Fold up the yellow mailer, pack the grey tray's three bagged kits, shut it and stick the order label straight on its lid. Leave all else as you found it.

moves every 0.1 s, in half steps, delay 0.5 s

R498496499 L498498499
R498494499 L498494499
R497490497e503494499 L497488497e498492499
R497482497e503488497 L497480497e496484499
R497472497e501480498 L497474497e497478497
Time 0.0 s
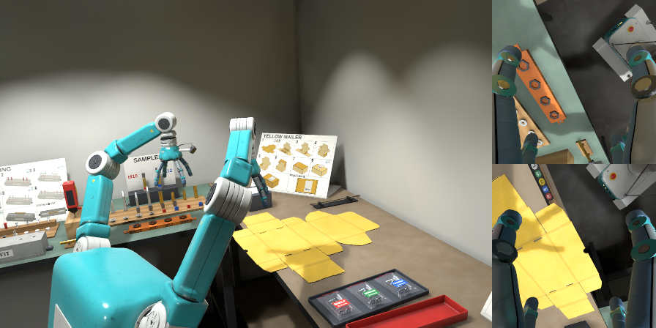C515 R493599530499600500437500578126t500427623i572500623m500572623r428500623e480576466 L422598601500600500563500423126t500573623i573500623m500427623r427500623e359580598

R496466499501500498500e497476501 L496468499501500498500e498472495
R496460499e497470501 L496462499e498466495
R496454499e495466502 L497454497e500460494
R498448499e493462506 L499448497e504456491
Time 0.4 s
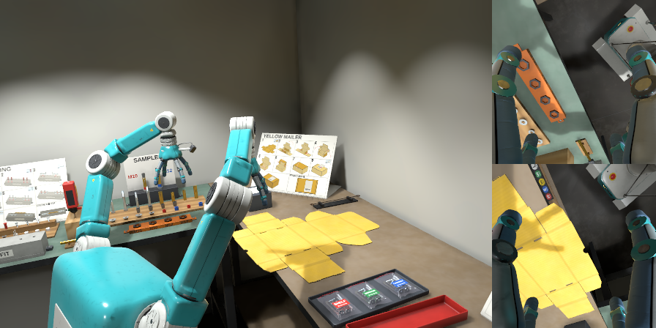C515 R492597529499600500437500578126t500427623i572500623m500572623r428500623e480575466 L422596600500600500563500423126t500573623i573500623m500427623r427500623e359578598

R498444499e490462509 L498444499e503452486
R499450497e491462505 L498450499e502454490
R499454497e494462504 L499454497e501458492
R500456500e495462502 L498456499e500458494
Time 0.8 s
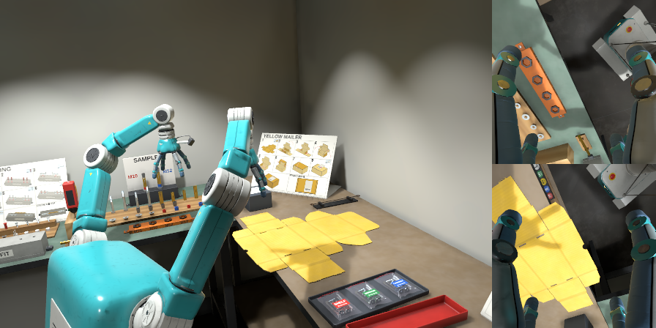C515 R492588529500600500437500578126t500427623i572500623m500572623r428500623e479568467 L421588600501600501563500423126t500573623i573500623m500427623r427500623e358571596

R498456499e495460502 L498456499e500458496
R498456499e496460500 L499456497e500458496
R498452499e492460503 L499452497e501454492
R500454500e494460504 L498454499e500458494
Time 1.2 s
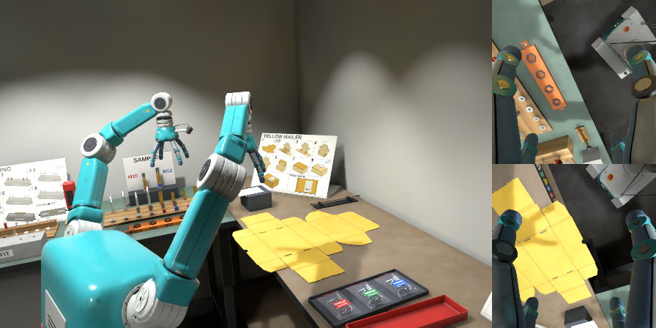C515 R492578529500600500437500578126t500427623i572500623m500572623r428500623e477560468 L421577600501600501563500423126t500573623i573500623m500427623r427500623e359561594

R498456499e492462503 L498454499e500458496
R498456499e493460501 L498456499e500460496
R498454499e490460503 L498454499e500458494
R498456499e492460503 L498456499e500458496
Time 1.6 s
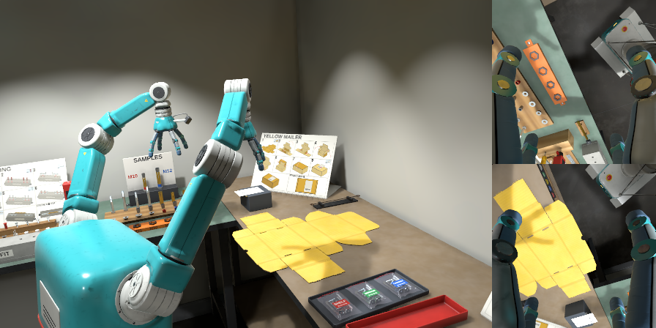C515 R492568529500600500437500578126t500427623i572500623m500572623r428500623e476551469 L421568600501600501563500422126t500573623i573500623m500427623r427500623e359551593

R500454500e490458504 L500456500e502458494
R501456498e490458503 L500456500e501458496
R498458499e493460501 L498458499e501460498
R498456499e490460503 L499456497e500458494
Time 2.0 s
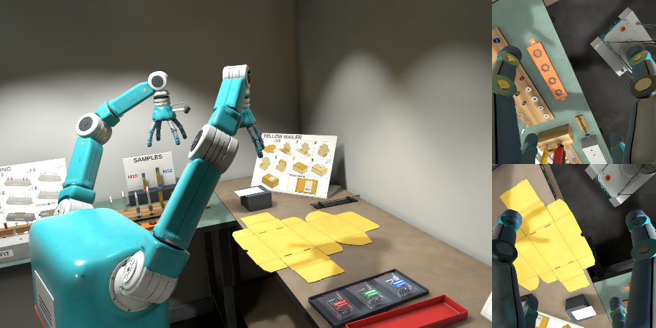C515 R492559529500600500437500578126t500427623i572500623m500572623r428500623e474543470 L421558600501600501563500423126t500573623i573500623m500427623r427500623e359542592

R500456500e490460503 L499456497e500458494
R499458497e495460502 L498458499e501460498
R498456499e490460504 L498456499e501460496
R500456500e491460505 L500456500e501460496
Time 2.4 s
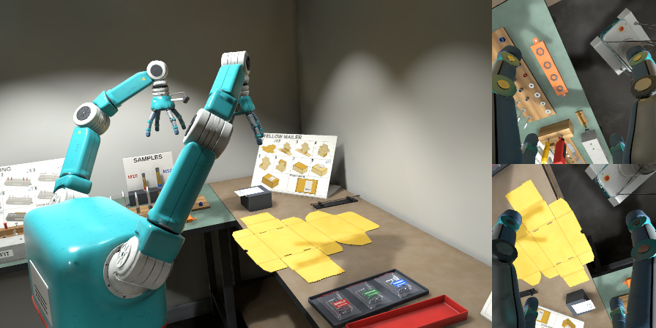C515 R492550529500600500437500578126t500427623i572500623m500572623r428500623e472534471 L421550600501600501563500423126t500573623i573500623m500427623r427500623e359533591

R498456499e491460505 L498456499e501458496
R498460499e497462503 L498460499e501462498
R498460499e492462503 L498460499e501462498
R500458500e489462506 L500458500e502460494
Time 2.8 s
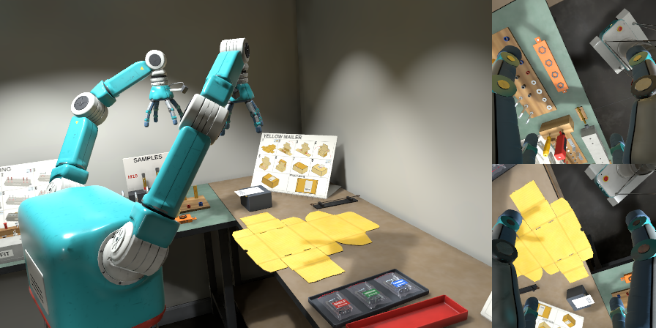C515 R492541529500600500437500578126t500427623i572500623m500572623r428500623e470525472 L422541600501600501563500422126t500573623i573500623m500427623r427500623e359524590

R498456499500500500500e490460504 L501458498e501460496
R499460497e497462501 L499460497e500462500
R500460500e495462502 L498458499e501462498
R500458500e494462504 L498458499e501460498
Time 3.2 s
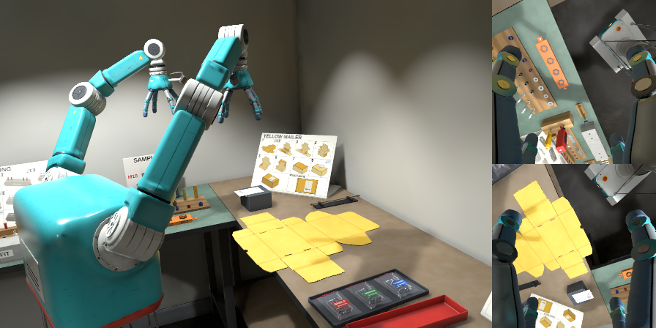C515 R492533529500600500437500578126t500427623i572500623m500572623r428500623e468517473 L422532600501600500563500423126t500573623i573500623m500427623r427500623e360516589

R498456499e495460502 L498458499e501460498
R499458497e500462500 L498460499e502462501
R499460497e497462501 L498460499e502462501
R500462500e499464502 L498462499e502464501
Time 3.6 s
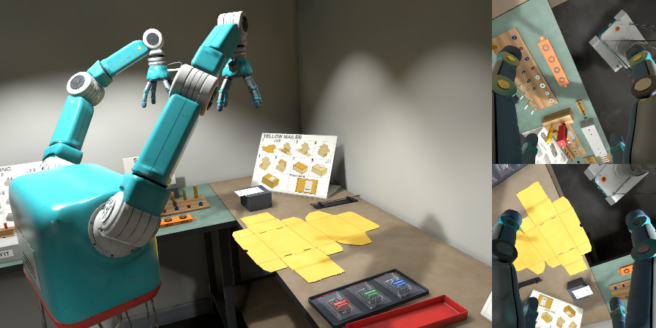C515 R492523530500600500437500578126t500427623i572500623m500572623r428500623e467509474 L422522601501600501563500422126t500573623i573500623m500427623r427500623e360507588

R497466501e504462495 L498466499499500502500e499464502
R498474499e507460488 L498474499e496466505
R501480498e503472493 L501480498e497476503
Re500488500 Le497488501
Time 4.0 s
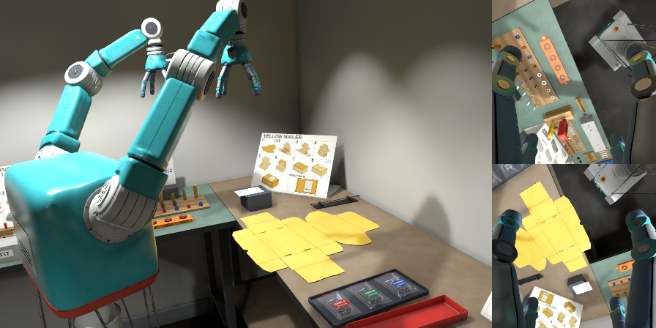C515 R493516529500600500437500578126t500427623i572500623m500572623r428500623e466500474 L422515601501600501563500422126t500573623i573500623m500427623r427500623e360499588

R498494499 L498494499
hold
hold
hold
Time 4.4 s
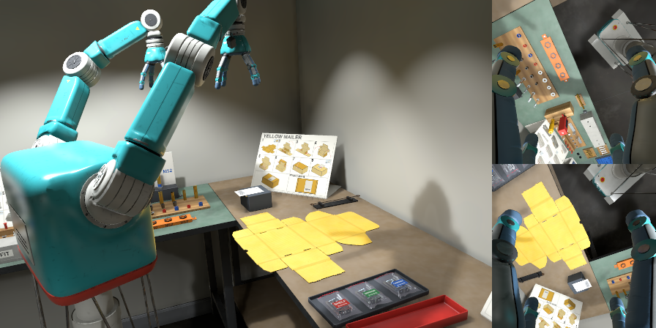C515 R493510530500600500437500578126t500427623i572500623m500572623r428500623e466493473 L422510601500600500563500422126t500573623i573500623m500427623r427500623e360492589

B501500502
B506500511
B512500525
B519501540
R500498506 L499498504 B525502552
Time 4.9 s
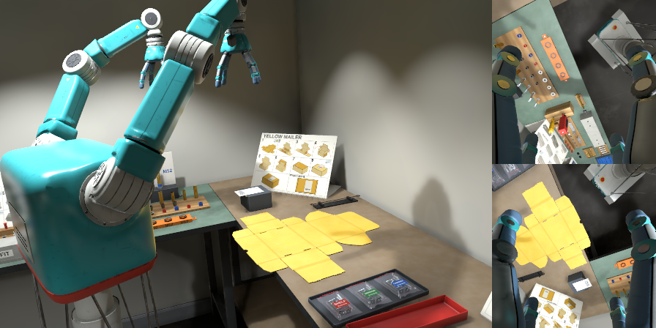C515 R493510530500600500437500578126t500427623i572500623m500572623r428500623e466493473 L422510601500600500563500422126t500573623i573500623m500427623r427500623e360492588

B529503559
L497498501 B533505562
B537507561
B539509557
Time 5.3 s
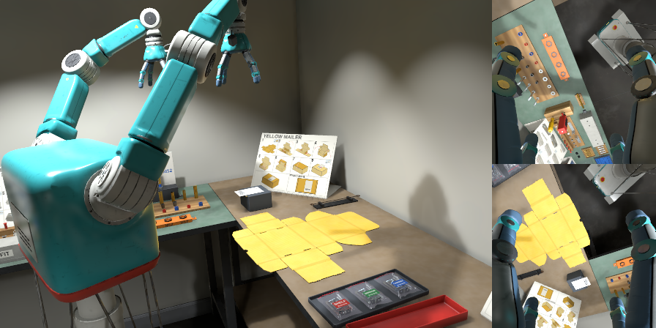C515 R493510539500600500432500574126t500427623i572500623m500572623r428500623e471492481 L418509605500600500568500427126t500573623i573500623m500427623r427500623e357492590

B538511554
B536512550
B533514541
R497496497 B529516532
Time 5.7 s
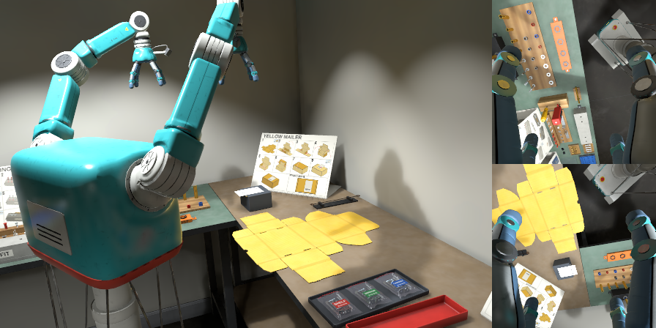C515 R490510567500600500419500559126t500427623i572500623m500572623r428500623e480493511 L403509617500600500581500441126t500573623i573500623m500427623r427500623e345492590

B525518523
L500498500 B519519512
R501496496 L501496498 B511520499
R499496491500500500500
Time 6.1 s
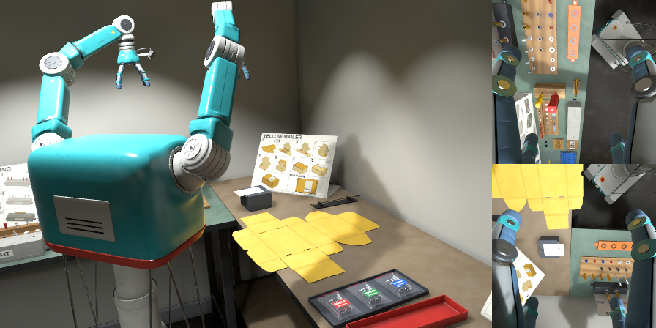C515 R481510600500600500408500540126t500427623i572500623m500572623r428500623e484493541 L386509629500600500592500461126t500573623i573500623m500427623r427500623e335492590

R501494487
hold
L498498499
hold
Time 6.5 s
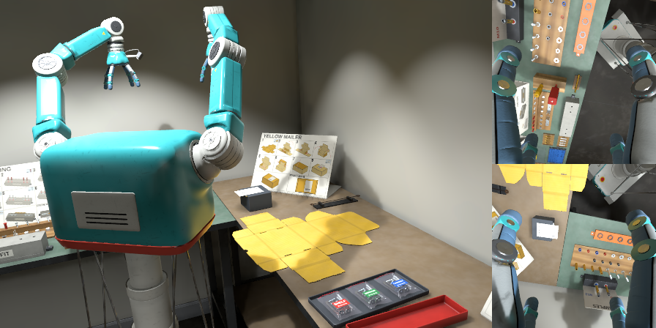C515 R475510618500600499404500529126t500427623i572500623m500572623r428500623e485493556 L376510637500600500596500472126t500573623i573500623m500427623r427500623e332492591

hold
hold
hold
R496496499
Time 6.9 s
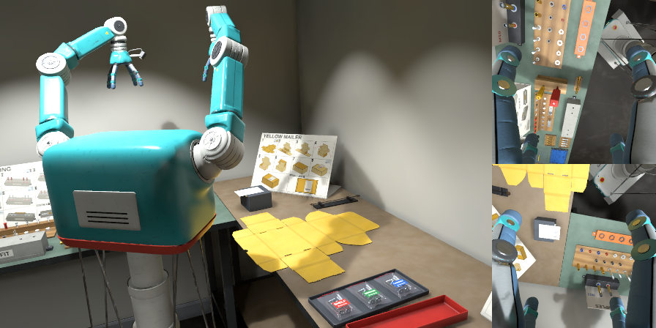C515 R478510615500600500405500531126t500427623i572500623m500572623r428500623e486493553 L380509637500600500595500469126t500573623i573500623m500427623r427500623e334492593

hold
R501498498 B500500499
B500500494
B499500486
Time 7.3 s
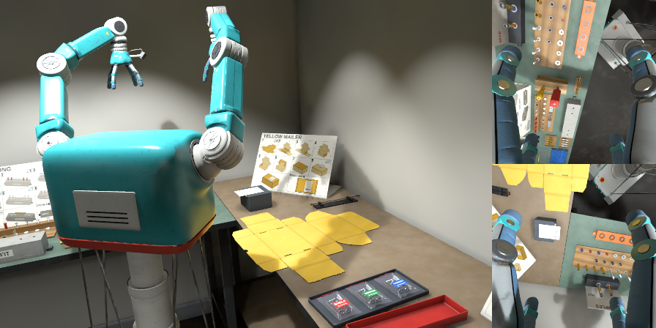C515 R478510615500600500405500532126t500427623i572500623m500572623r428500623e486493554 L380509637500600500595500469126t500573623i573500623m500427623r427500623e334492593

B499500475
L500496494 B499499466
R501498496 B500498458
B500496449
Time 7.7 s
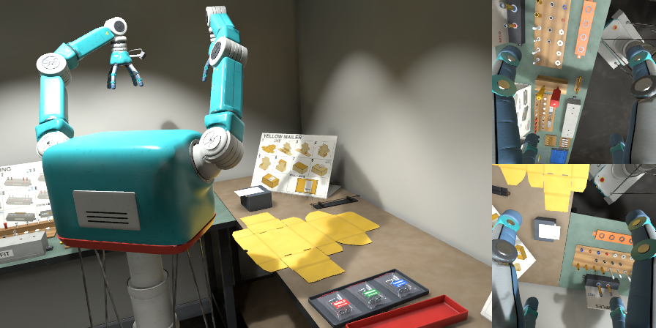C515 R478510616500600500405500532126t500427623i572500623m500572623r428500623e486493553 L380509638500600500595500468126t500573623i573500623m500427623r427500623e335492594

R504498501 B501496441
L501498498 B501494435
B501492431
R501498498 B502489426
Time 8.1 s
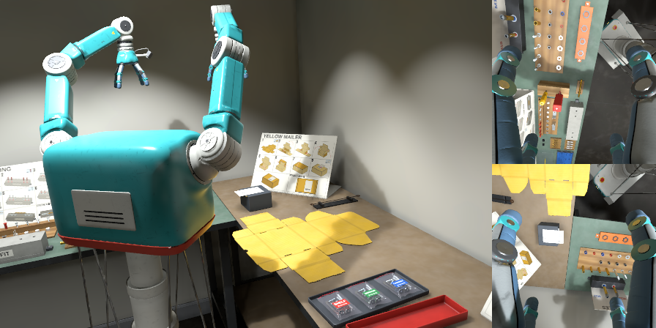C515 R484510609500600500408500539126t500427623i572500623m500572623r428500623e489493546 L389509639500600500592500461126t500573623i573500623m500427623r427500623e341492601

B503487423
L504498500 B502485425
B501482427
B500479428
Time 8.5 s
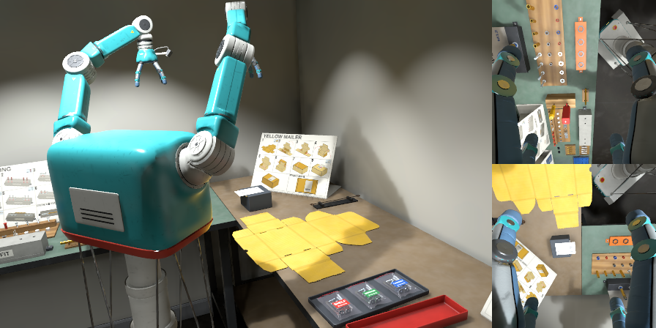C515 R499510596500600500416500555126t500427623i572500623m500572623r428500623e491493532 L410510642500600500584500445126t500573623i573500623m500427623r427500623e357492614

B500476432
B500473432
B500471434
R501498498 B499469443
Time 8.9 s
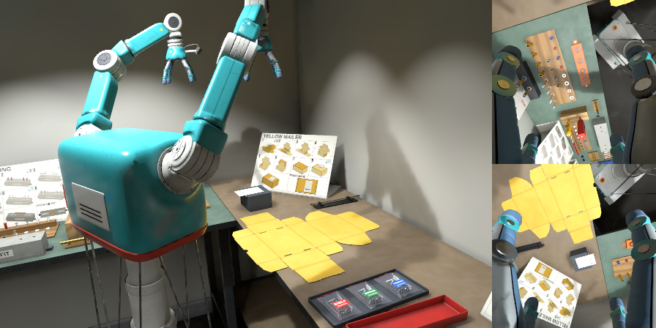C515 R516510571500600500435500576126t500427623i572500623m500572623r428500623e492492514 L444510640500600500565500424126t500573623i573500623m500427623r427500623e382492626

B498466452
B498463458
B498461463
B497459475
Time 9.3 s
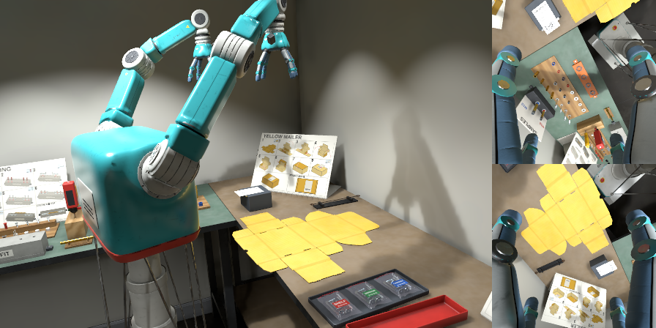C515 R525510551500600500451500587126t500427623i572500623m500572623r428500623e489492498 L468510633500600500549500413126t500573623i573500623m500427623r427500623e408492632

R499498502 B497458483
B496458483
L492496499 B496457490
hold
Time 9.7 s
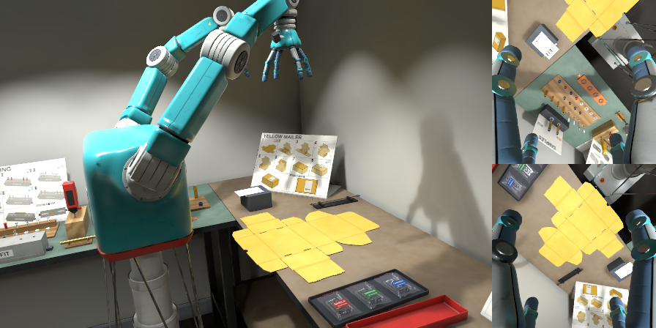C515 R529510533500600500467500595126t500427623i572500623m500572623r428500623e485492487 L487509624500600500533500406126t500573623i573500623m500427623r427500623e426492633

hold
hold
hold
hold
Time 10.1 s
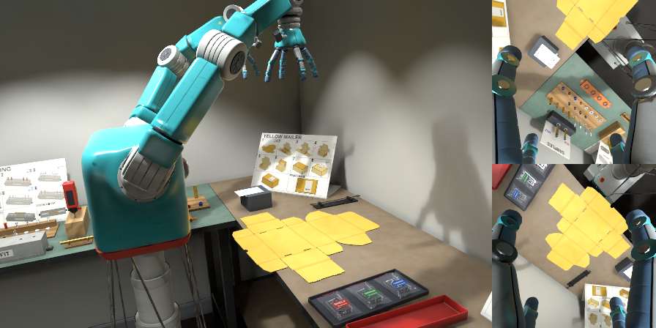C515 R529510529500600500471500596126t500427623i572500623m500572623r428500623e483492486 L491510621500600500529500404126t500573623i573500623m500427623r427500623e429492633

hold
hold
hold
hold
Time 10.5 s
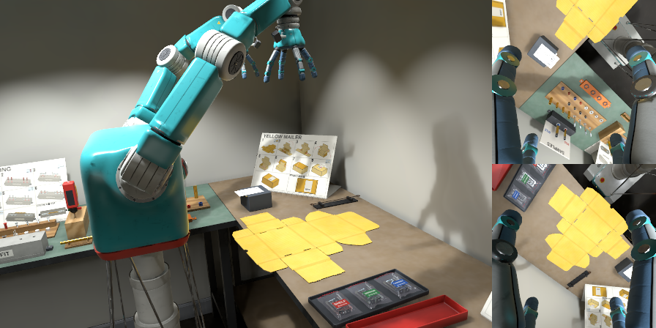C515 R529510528499600500472500596126t500427623i572500623m500572623r428500623e482492485 L492510621500600500528500404126t500573623i573500623m500427623r427500623e429492633

B500500500
hold
R499498502503500499500
R502506512506496500500
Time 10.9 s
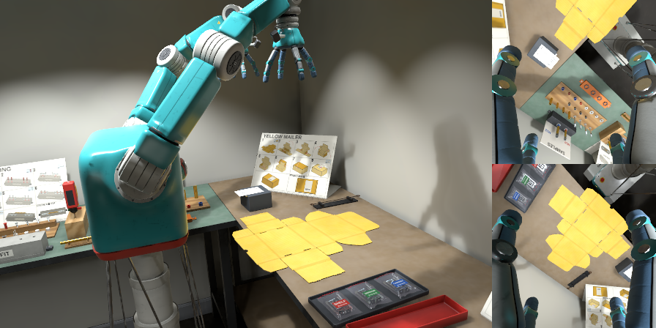C515 R529510527500600500473500596126t500427623i572500623m500572623r428500623e482492485 L491510620500600500528500404126t500573623i573500623m500427623r427500623e430492633

R503510520510494502500
R505514526514492503500 L497498501
R507518531518492503500
R507520537523492503500
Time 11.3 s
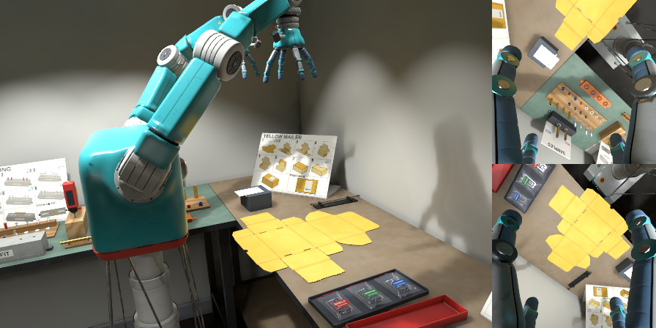C515 R529510527500600501473499596126t500427623i572500623m500572623r428500623e482492485 L492510620500600500527500404126t500573623i573500623m500427623r427500623e430492633

R504520545528492505500 L496496499
R501520550532492506500e511506483
R501522556536492508500e511506483
R498518559539494509500
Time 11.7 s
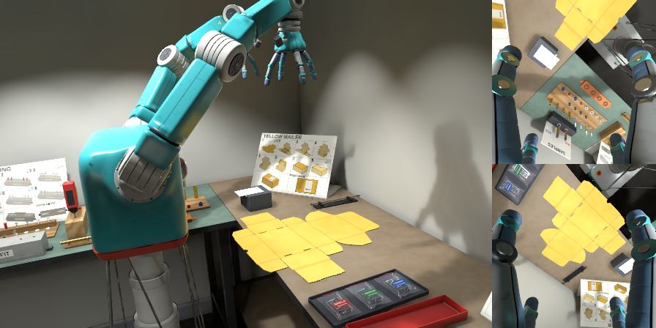C515 R530513532498600509468491594126t500427623i572500623m500572623r428500623e484494484 L492510620500600500528500404126t500573623i573500623m500427623r427500623e430492633

R496512563541496510500
R494508564545498512500
R494502564549502513500e519512469
R492494562552508516500e517512468
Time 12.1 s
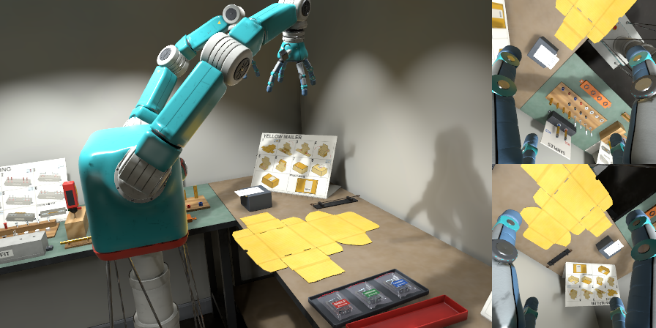C515 R531518542493595529464470588126t500427623i572500623m500572623r428500623e487495480 L492510620500600500528500404126t500573623i573500623m500427623r427500623e430492633

R495486556552512521500e520516467
R500480549551516523500e522520466
R506476543549522524500e521520465
R513476533547528528500e519522463 L500498500
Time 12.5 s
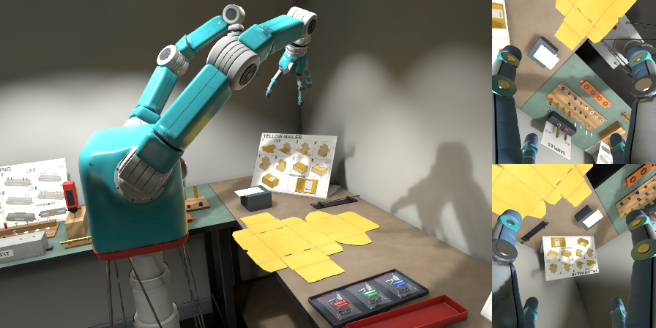C515 R530521557484580557465441573126t500427623i572500623m500572623r428500623e492498475 L492510620500600500528500404126t500573623i573500623m500427623r427500623e430492633

R521476522544532531500e518524460
R530482512541538532500e518526460
R537490500536540534500e518526462
R543504489530544533500e518528462
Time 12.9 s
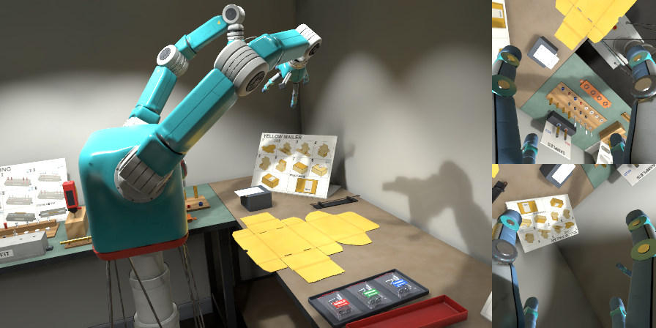C515 R530518570481550584483414548126t500427623i572500623m500572623r428500623e496502468 L491510620500600500528500404126t500573623i573500623m500427623r427500623e429492633

R549518479523546533500e517530464
R553536470514548534500
R552556463504548532500
R546572456497548529500e517536468
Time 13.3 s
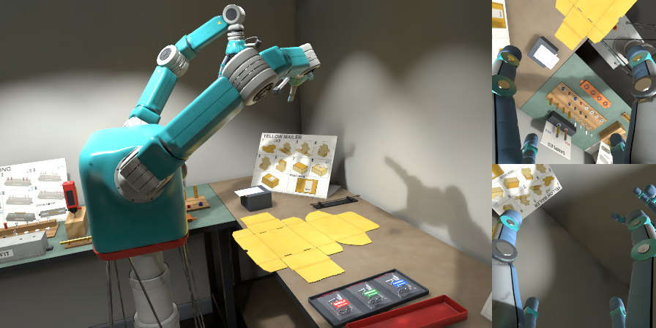C515 R536513575497518598513403519126t500427623i572500623m500572623r428500623e500507460 L492510620500600500528500404126t500573623i573500623m500427623r427500623e430492633

R538586448488546525500e517540468
R528600442476542523500e516542472
R516610438466536521500e512540475
R503614434458528520500e512540477
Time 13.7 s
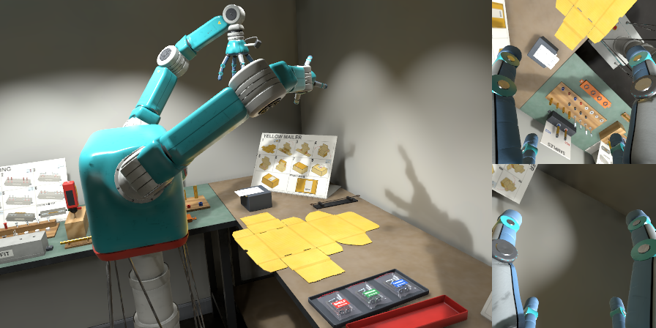C515 R548519570528508596540409495126t500427623i572500623m500572623r428500623e503514453 L492510620500600500528500404126t500573623i573500623m500427623r427500623e430492633

R489614431452518517500e511542478
R474612431446510517500e510542480
R461606430443502518500e509542482
R452596431443492518500e509542484
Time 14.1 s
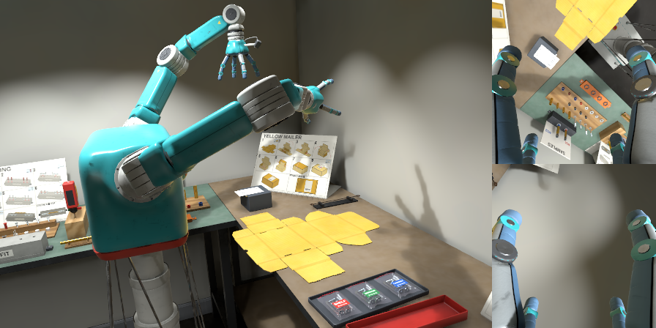C515 R556540558555526580554416490126t500427623i572500623m500572623r428500623e507522447 L492510620500600500528500404126t500573623i573500623m500427623r427500623e430492633

R448586432445486519500e506536485
R443576434449480520500e504534484
R439562437453476520500e503536486
R440552439456474519500e503532488
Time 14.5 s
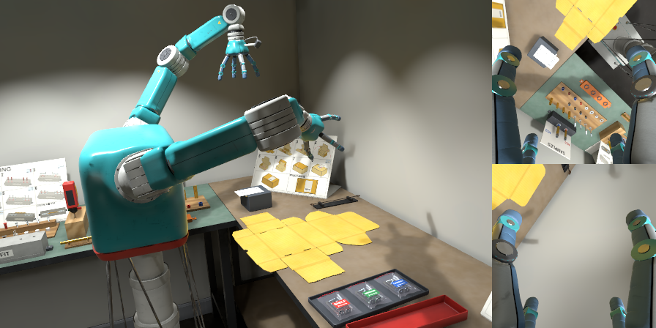C515 R553566543557559557565425514126t500427623i572500623m500572623r428500623e509532442 L492510620500600500528500404126t500573623i573500623m500427623r427500623e430492633

R445542443460474518500e502528490
R449532449467476519500e501524492
R453524455473478519500e500522494
R461518463476480516500e500518494
